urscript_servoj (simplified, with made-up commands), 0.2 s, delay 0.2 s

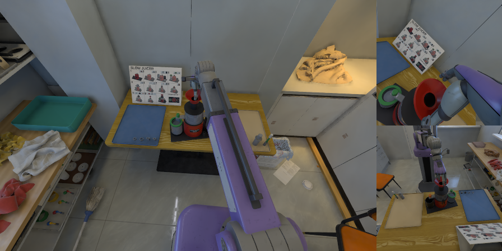R joints -16 100 114 0 -65 4, 712 206 1099, -3 3 -100, 98 21 -2, 93, tips 16 -10 122, 24 104 119, 6 105 123, -9 33 84, -20 34 76. Torso joints 694. Base. Head 5 52. Camera 31 178 1667, 61 5 -79, 9 -100 0
servoj([-0.2770, 1.7526, 0.114, -0.0058, -1.1284, 0.0772])
rq_move(0)
set_thumb([0.016, -0.010, 0.122])
set_index([0.024, 0.104, 0.119])
set_middle([0.006, 0.105, 0.123])
set_ring([-0.009, 0.033, 0.084])
set_little([-0.020, 0.034, 0.076])
set_torso([0.694])
set_base([0.000, 0.000, 0.0000])
set_head([0.0885, 0.9116])

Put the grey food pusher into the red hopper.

servoj([-0.2525, 1.7856, 0.108, -0.0150, -1.1640, 0.0763])
rq_move(29)
set_thumb([0.015, 0.001, 0.122])
set_index([0.024, 0.096, 0.121])
set_middle([0.006, 0.096, 0.123])
set_ring([-0.008, 0.031, 0.077])
set_little([-0.018, 0.033, 0.071])
set_head([0.0866, 0.9116])
